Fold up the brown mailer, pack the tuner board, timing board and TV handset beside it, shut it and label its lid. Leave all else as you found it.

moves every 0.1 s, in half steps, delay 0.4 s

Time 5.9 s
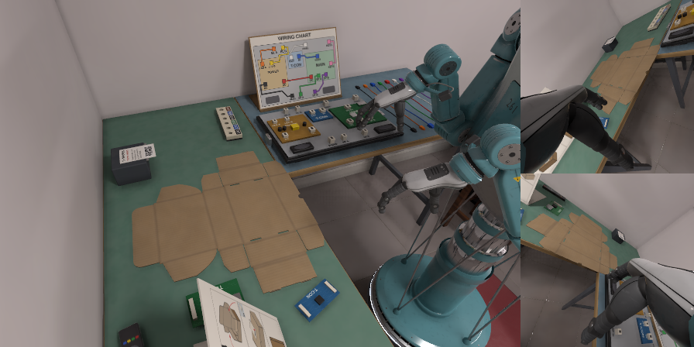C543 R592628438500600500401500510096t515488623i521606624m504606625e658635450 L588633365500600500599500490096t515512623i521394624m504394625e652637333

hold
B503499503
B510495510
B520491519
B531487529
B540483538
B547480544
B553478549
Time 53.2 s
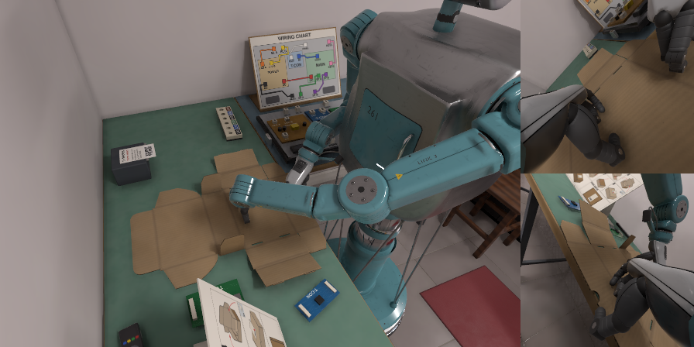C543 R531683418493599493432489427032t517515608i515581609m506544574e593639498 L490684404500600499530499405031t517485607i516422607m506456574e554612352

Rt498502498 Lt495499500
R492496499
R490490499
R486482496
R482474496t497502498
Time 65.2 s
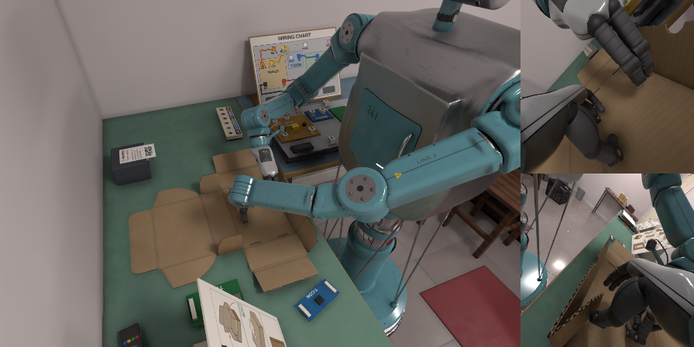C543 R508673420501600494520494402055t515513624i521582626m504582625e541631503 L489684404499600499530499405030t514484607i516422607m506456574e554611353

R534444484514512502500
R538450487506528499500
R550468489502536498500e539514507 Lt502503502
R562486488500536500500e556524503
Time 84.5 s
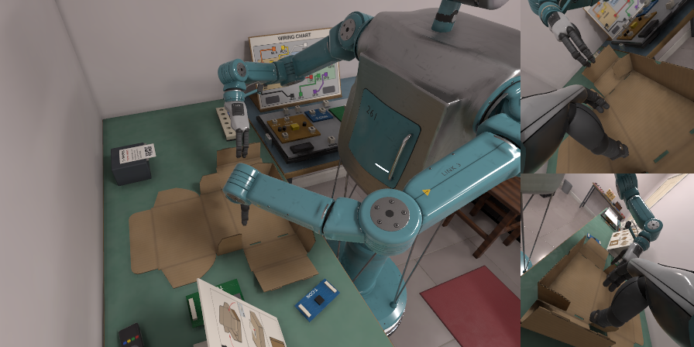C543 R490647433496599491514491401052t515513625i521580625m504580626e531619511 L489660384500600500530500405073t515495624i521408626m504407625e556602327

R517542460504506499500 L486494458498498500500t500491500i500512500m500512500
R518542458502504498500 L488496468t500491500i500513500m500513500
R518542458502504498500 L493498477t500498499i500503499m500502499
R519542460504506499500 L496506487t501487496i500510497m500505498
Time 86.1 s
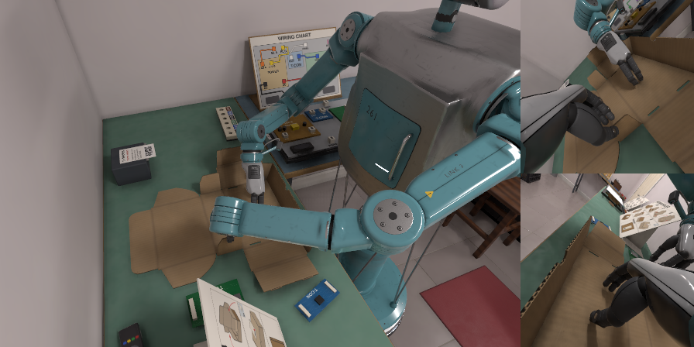C543 R502679406500600499502499400052t515513625i521580625m504580626e537635490 L483664367499600499532500405017t515469624i521437625m504436625e555602328

Rt501502500 L498504500
hold
Rt501503500m500502500
Ri499501500
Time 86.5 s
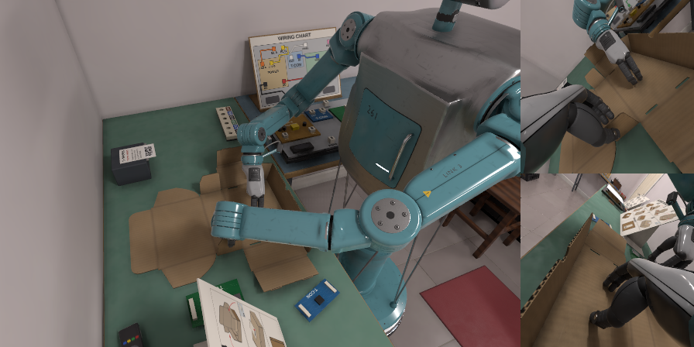C543 R502680406500600500501500400053t515512624i521580625m504579625e537635490 L483667367499600499532500405020t515471624i521436626m504436625e555603330

Rt501504500
Rm500502501
Rt501505500i499501501 L496502499
hold
L496500499
Rt500506500
hold
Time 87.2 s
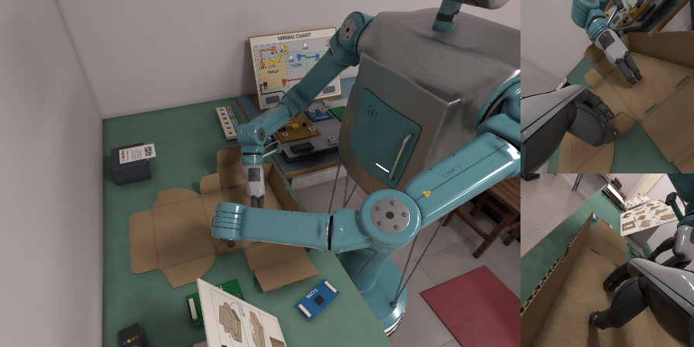C543 R502680406500600500501500400054t515512624i521580625m504580625e536635490 L483667367499600499532500405020t515471624i521436626m504436625e555603330

hold
Rm499502501 Lt500494500i500506500m500505500
Rt501507501
Li500506500m500505500
Rt501507500 Lt500495500i500507500m500505500
Rt501507500 Lt500495500i500506500m500505500
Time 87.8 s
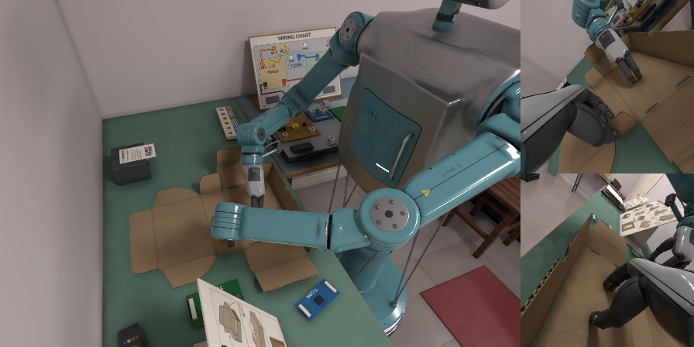C543 R502680406500600499501499400053t515512624i521580626m504580625e537635490 L483667367499600499532500405018t515470625i521437626m504436625e555603330

Ri500501499m500502500 Lt500495500i500507500m500505500
Lt500495500m500505500
Lt500498499i500503499m500501500
Rt501507499 Lt500494498i500505498m500501499
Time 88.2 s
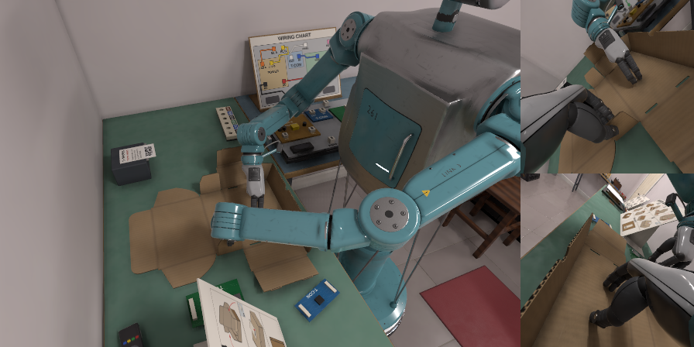C543 R502679406500600499502499400053t515512625i521580626m504580626e537635490 L483667367499600499532500405004t515463625i521445626m504443626e555603330

Ri500499500 Lt501490496i499507497m500501498
Lt501488496i499508497m500502498
Rt501508500i500499501m499501501 Lt501489496
Li499509496m500503499
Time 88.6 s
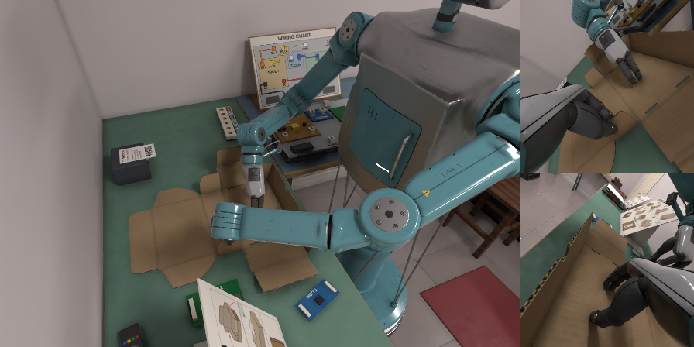C543 R502680406500600500501500400053t515513625i521581625m504581625e536635490 L483667367499600499532500405000t515462625i521447626m504446625e555603330

hold
hold
Rt500509499m500500501
Ri500499500
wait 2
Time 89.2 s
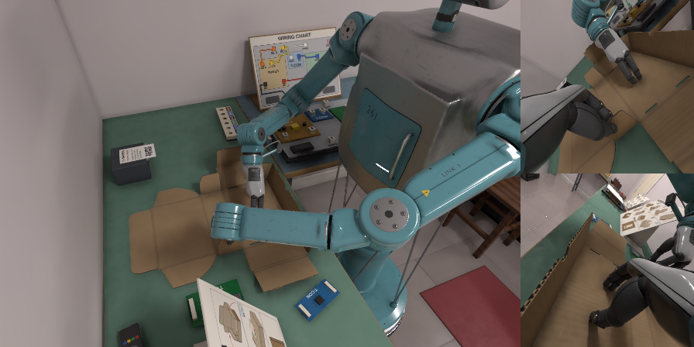C543 R502679406500600499501499400052t515513624i521580626m504581625e537635490 L483667367499600499532500405000t515461624i520448625m504447625e555603330

hold
L500500500499500504500e504496484
L504498501497500508500
Rt500507500 L510496501496500514500
L515494506493500521500
L521492509490500527500
L527492512490500531500
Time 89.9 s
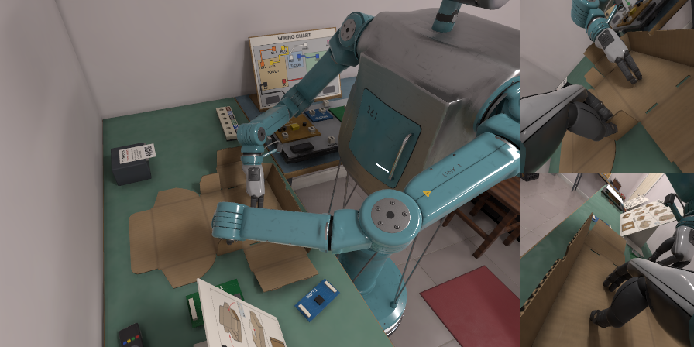C543 R502680406500600499501499400051t515514624i521580626m504580625e537635490 L483667367496600498532500405000t515461624i520447625m504447625e556603327

Rm500501500 L533494512489500535500
Rt500506500i500500499 L536496515487500539500
L538498517489500535500
L538500517493502525500
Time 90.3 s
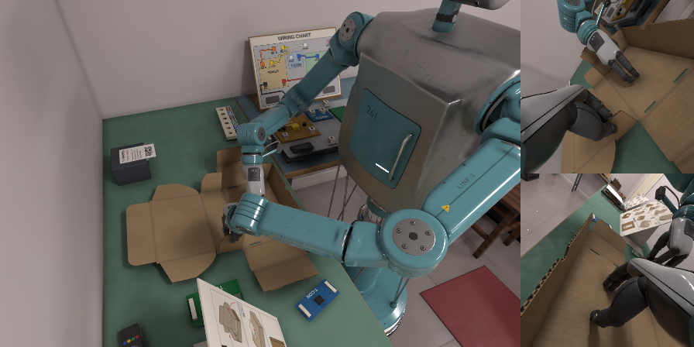C543 R502679406500600499501499400051t515514624i521580626m504580625e537635490 L486665368477597491533499405000t515461624i520447625m504447625e564604316

Rm500500501 L536502517494502517500
Ri500500501 L534506515494500515500
Rt498505500 L535510513496500516500
L535514513496500516500
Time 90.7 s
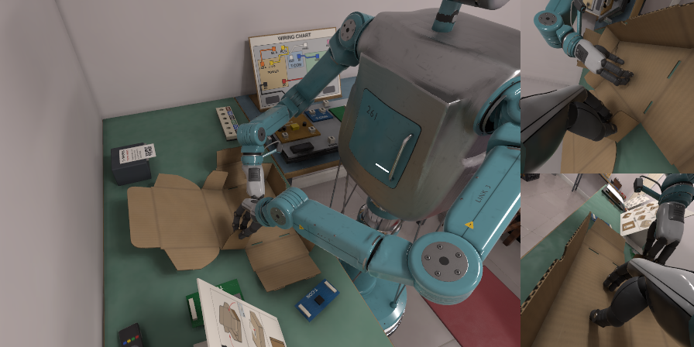C543 R502680406500600500501500400051t516515624i521580625m504581625e536635490 L493665371454587484533500405000t514461624i520447625m504447625e573607308

L533518512494500515500
Rt497504500 L531522512494500515500
Ri500501500 L529526512494500515500
L527528510494500513500t504488496i500508497m500501499
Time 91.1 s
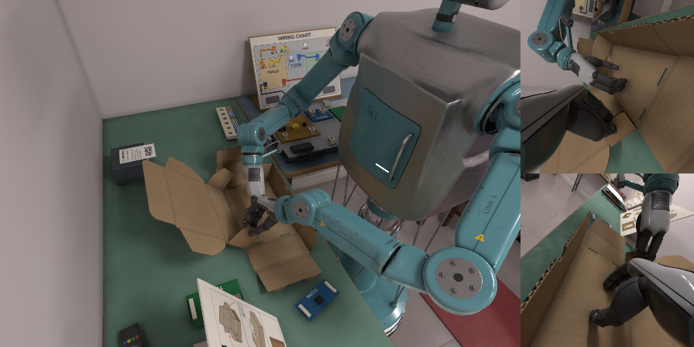C543 R502679406500600499501499400051t516514624i521580625m505580625e537635490 L499666373444580481532501405000t514461624i520448625m504447625e581614307

Rm499500501 L523528507494500511500
Rt496504500 L518526504
L512524504498498502500
Rt496503500 L508520503
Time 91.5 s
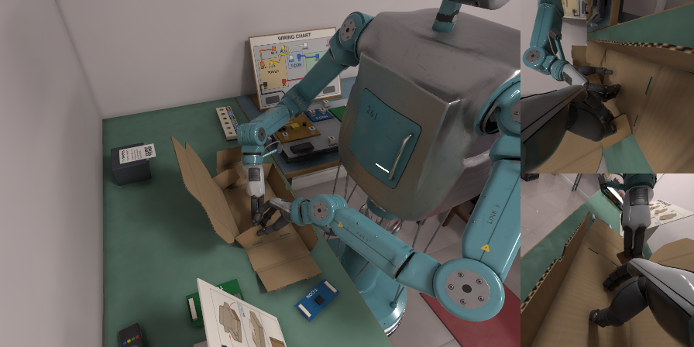C543 R502679406500600499501499400051t516514624i521580626m505580625e537635490 L505669375434572478532501405000t513461624i520448625m504447624e589622309

L504516501
hold
Rm500501500
hold
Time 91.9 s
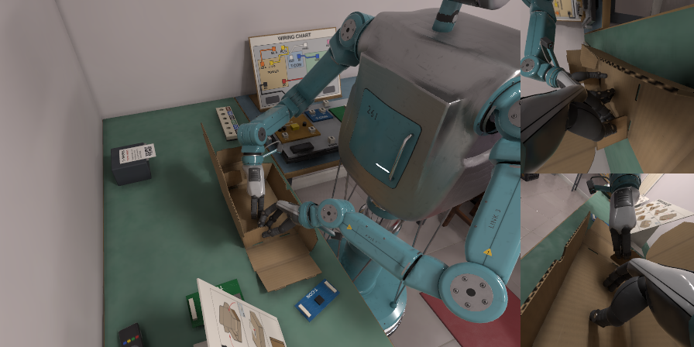C543 R502679406500600499501499400051t516514625i521580625m504580625e537635490 L507672376432569477533501405000t514461624i521447626m504447624e593626311

Rt496503500
R499516504t496501500i500501500m500502501 Lt505486495i499511496
R499496504t496500500m500503501 Lt506476489i499518492m501505498
R499470504i500502500 Lt507468484i498524488m501508497
R497440506t500498500i500501500m500501500e489490505 L500508498
R494422513498498500500t502497500 Li501524488m500508496
R483420534494496501500t503497500m500499499
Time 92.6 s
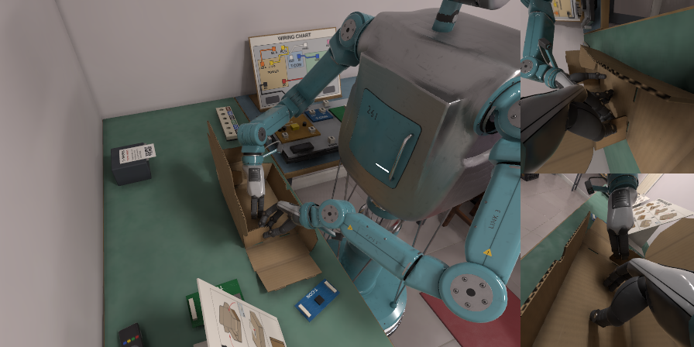C543 R502679406500600500501500400051t515515625i521581625m504581625e537635490 L508673376432569477532501405000t514460624i521447626m504447624e593626311

R472422557490494501500
R464424572486492500500
R461428580484490502500
R458438585480488501500
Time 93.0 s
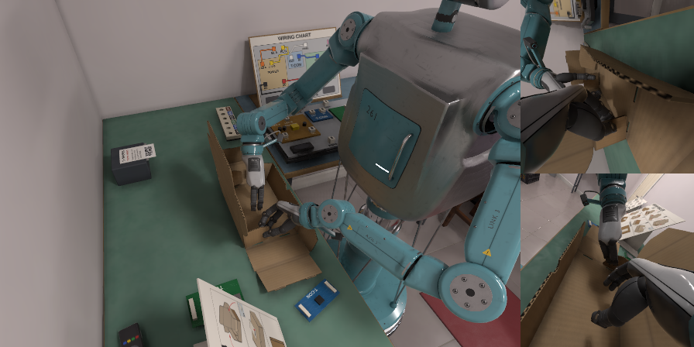C543 R501667408500600498502498400054t513513625i521582625m504583626e533631494 L507673376432569477532501405000t514459624i521448626m504448624e593626311

R456448589478488501500e513470554
R453466595473486502500
R450484598467482504500
R448510600463480503500
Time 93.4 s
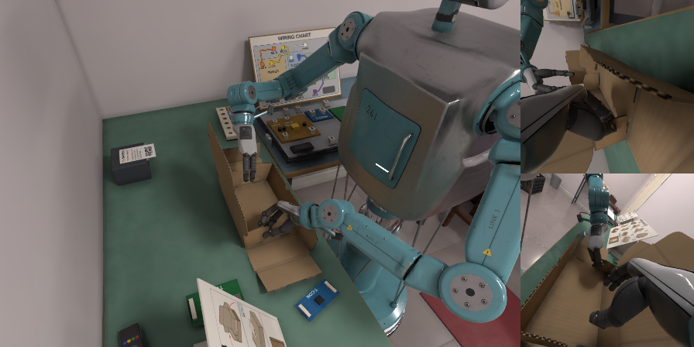C543 R493651423499599488508488401055t515512625i521582625m504582625e532623508 L507673376432569477532501405000t514459624i521448626m503448624e593626311

R448532598463480503500
R454544589465480505500
R459548579467482506500
R467546566473484502500
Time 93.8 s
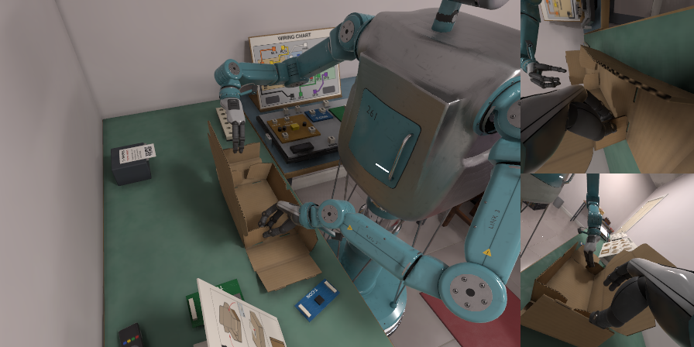C543 R483644443499594466520467408055t515512625i521582625m504582625e536620515 L507673376432569477532501405000t514460624i521448626m503448624e593626311

R473536553480488501500 Lm501507497
R484522532488492502500
R494512511
R500506502502498498500
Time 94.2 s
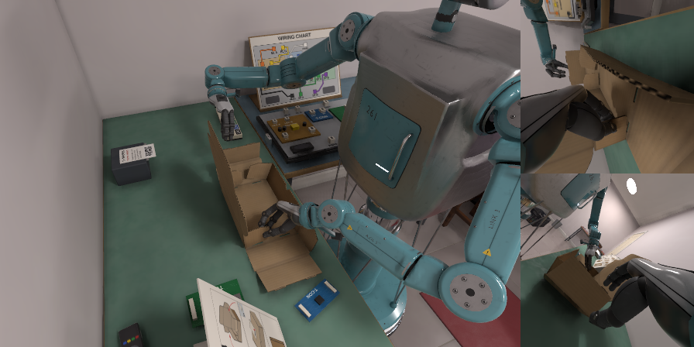C543 R474652461502582443533445423055t515512625i521582625m504582625e529619508 L507673376432569477532501405000t514459624i521448626m503448624e593626311

hold
hold
hold
hold
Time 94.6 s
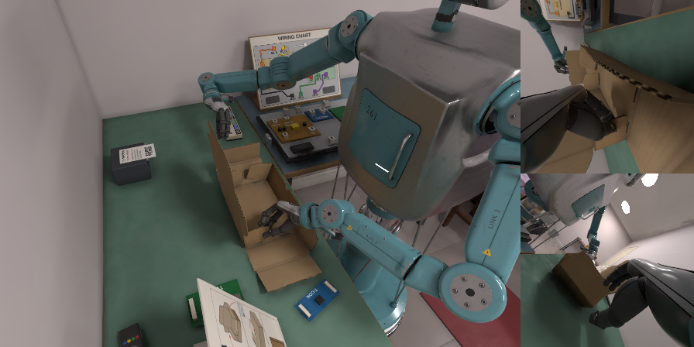C543 R472656466504577436537439430055t515512625i521582625m504582625e523617505 L507673376432569477532501405000t514459624i521448626m504448624e593626311

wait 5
R505508478494498499500t500503500i500498500m500499500
R512514459490496497500t501508500i500495500m500498500 Lt508469484i498525487
R513518451488494496500t500503500i500498500m500499500
R512516455490494497500t500499500m500499500
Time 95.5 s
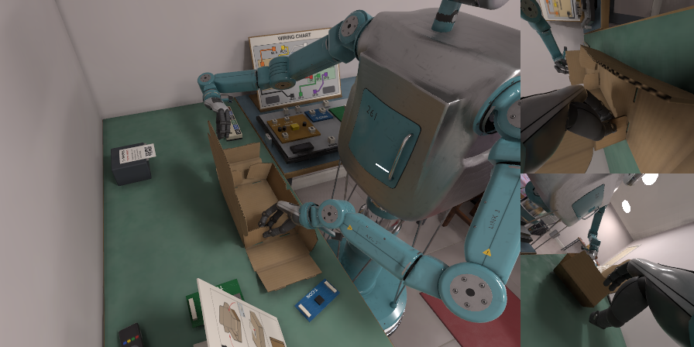C543 R472656467505577436537440429055t515512625i521582625m504582625e523617504 L507673376432569477532501405000t514459624i521448626m504448624e594626311

R511512461492496497500
R510506467i500501500
R513496461500500500500
R516488454506502501500
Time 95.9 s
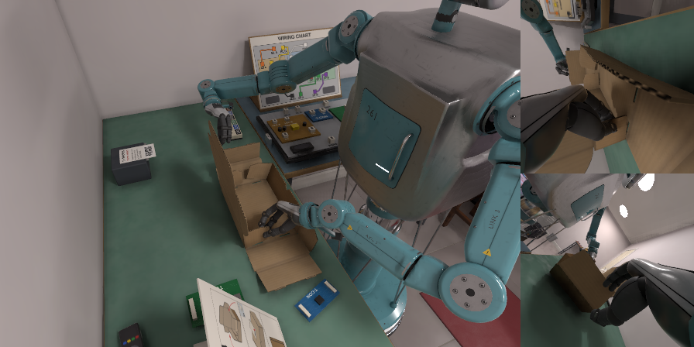C543 R474659458508573432538434435048t515516625i521579625m504581625e523620499 L507673376432569477532501405000t515460624i521448626m504448624e594626311

R518492454508502503500
R518502458508502503500
R515512464508502503500
R512518469508502503500
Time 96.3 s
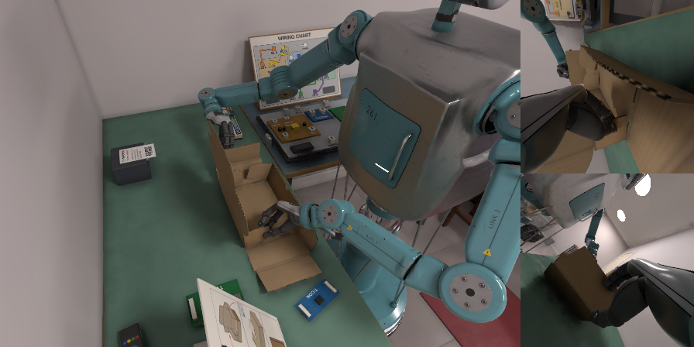C543 R477659450509572431538433436052t515513625i521580625m504580625e527624499 L507673376432569477532501405000t515460624i521448626m504448624e593626311

R509520477508502503500
R506520485508502503500
R506522489508502503500
R503522492
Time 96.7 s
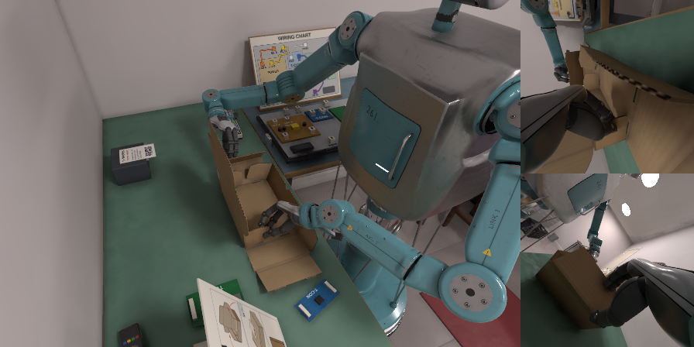C543 R480660442507576435539438432052t515513625i521580625m504580625e532628499 L507673376432569477532501405000t515460624i521448626m504448624e593626311

R503520496504502501500
R500518498506502503500
R500518500i500495500
R500518500i500492500
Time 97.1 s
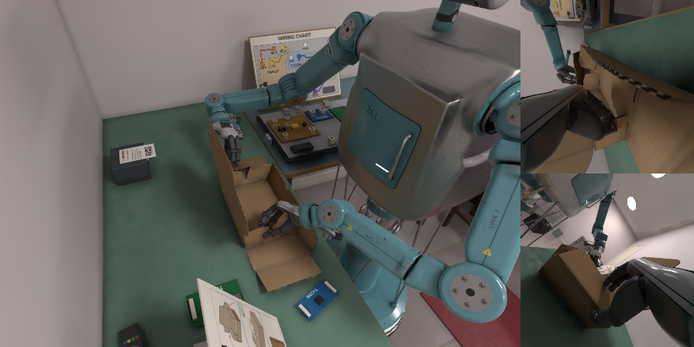C543 R481664439504580440539443428053t515513625i521581625m504580625e533629498 L507673376432569477532501405000t515460624i521448626m504448624e593626311

R500520500i501489500
R500518500i501489500m500496501
Ri501490499m500498500
R500510502i500489499
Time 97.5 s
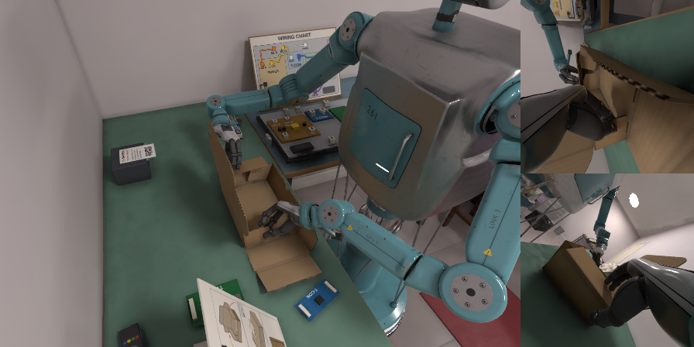C543 R481666438503580440539444427058t515513625i521588625m504583625e534630498 L508673376432569477532501405000t515460624i521448626m504448624e593626311

hold
Ri501488499 Lm501506498
Ri501488499
Ri501487499
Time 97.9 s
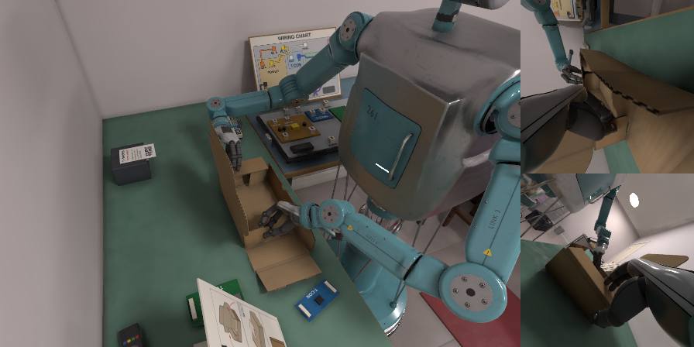C543 R481667438503580440539444427054t515513625i521584625m504581625e534630498 L508673376432569477532501405000t515460624i521448626m504448624e593626311

hold
Ri500486499m501499500
hold
Ri500485499
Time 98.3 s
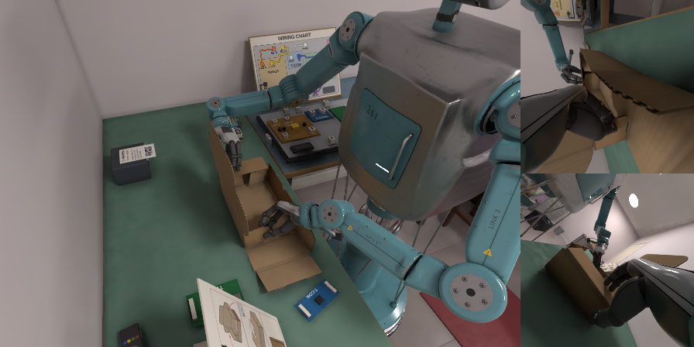C543 R481667438503580440539444427054t515513625i521583625m504580625e534630498 L508673376432569477532501405000t515460624i521448626m504448625e593626311

Lt504482493i499515494m500504498
Ri500485499 L500508498498500498500t500498500i500501500m500501500
Ri500484499 Lt500501500i499499500m500499500
Lt499501500i498498500m500498500
Rm499501501 Lt500501499i499497499m500497499
Ri501484498m499501500 Lt500502500m500497500
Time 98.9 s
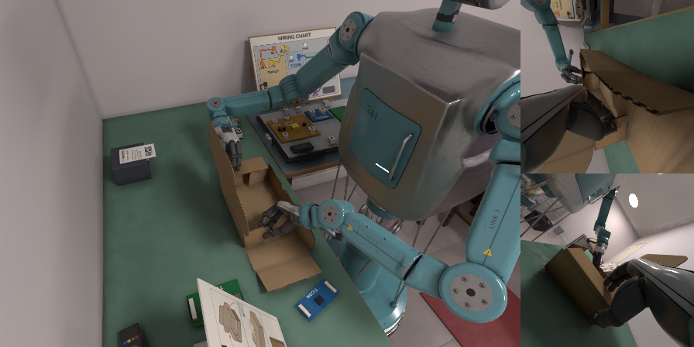C543 R481667438503580440539444427053t515513625i521583625m505580625e534630498 L508673376432569477532501405000t516460624i523448626m504448625e594626311

Ri501483498 Lt501508499i500488500m500492500
Lt500513500i500486500m500487501
Ri500483498 Lt500517500i500483500m500486500
Lt500519500i500484499m500485500
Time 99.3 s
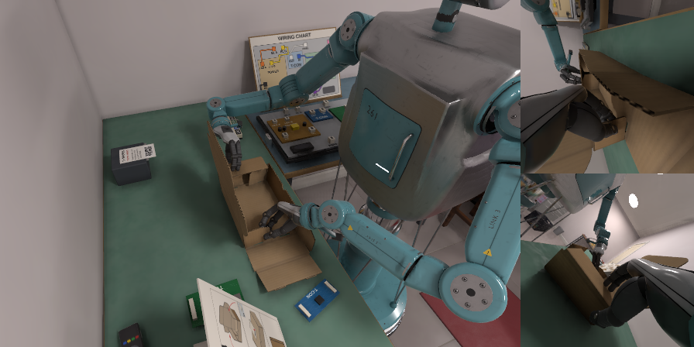C543 R481667438503580440539443427053t515513625i521582626m504580626e533630498 L508673376432570477532500405002t515463624i521445626m504445625e593626311

Ri500483498 Lt500515500i500486500m500484500
Ri500483498
hold
Ri500482498
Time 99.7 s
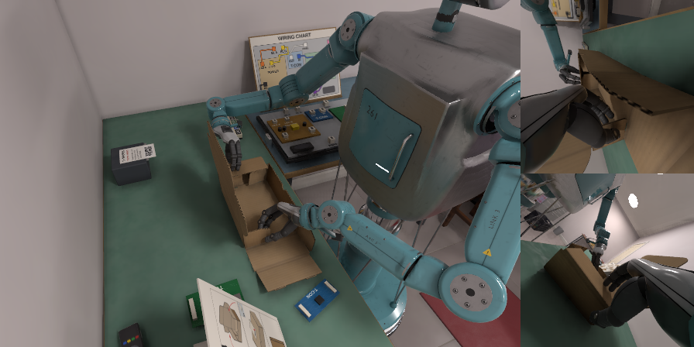C543 R481667438503580440539443427053t515513625i521581626m504580625e533630498 L508674376432570477532500405030t515476624i521430626m504432625e593626311

hold
Ri500482497
hold
hold
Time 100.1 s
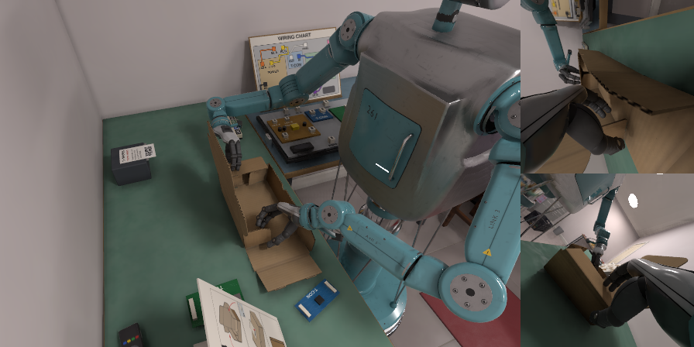C543 R481667438503580440539443427053t515513625i521581626m504580625e533630498 L508674376432570477532500405055t515488624i521418626m504418625e593626311

L506494503
L517480508
L531468510502500500500
L539462511504498499500
L542464506513490492500
L541470497530480484500
